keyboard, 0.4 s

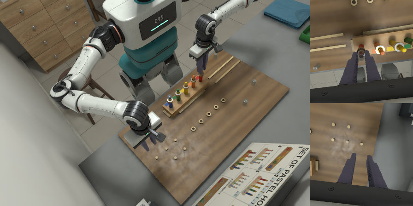R -128 795 302, 0 100 0, -74 0 -67, 28. L 118 815 685, -1 100 0, -74 0 -67, 18. Base. Camera 970, -11 84 53, 99 14 0

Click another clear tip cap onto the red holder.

L> a1 f9 x8
